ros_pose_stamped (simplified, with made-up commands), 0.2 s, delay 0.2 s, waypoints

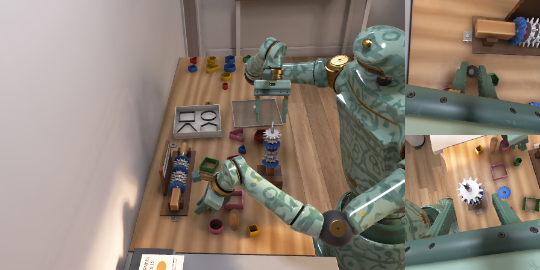R 437 -93 241, 18 53 -83, 95 -31 0, 70. L 709 39 53, 48 -27 -83, -46 -89 2, 20. Base. Camera 818 816 937, -13 -78 -61, -97 22 -6
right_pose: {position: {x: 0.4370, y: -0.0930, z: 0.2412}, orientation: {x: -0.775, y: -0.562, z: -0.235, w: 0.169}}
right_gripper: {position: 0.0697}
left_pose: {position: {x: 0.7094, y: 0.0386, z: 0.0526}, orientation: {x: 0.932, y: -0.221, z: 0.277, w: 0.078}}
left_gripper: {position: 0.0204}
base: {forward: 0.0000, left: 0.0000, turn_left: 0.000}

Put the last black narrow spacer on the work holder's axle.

right_pose: {position: {x: 0.4371, y: -0.1852, z: 0.2312}, orientation: {x: -0.775, y: -0.563, z: -0.232, w: 0.168}}
right_gripper: {position: 0.0448}
left_pose: {position: {x: 0.6346, y: 0.0245, z: 0.1226}, orientation: {x: 0.923, y: -0.278, z: 0.250, w: 0.084}}
left_gripper: {position: 0.0003}
base: {forward: 0.0001, left: 0.0000, turn_left: 0.000}
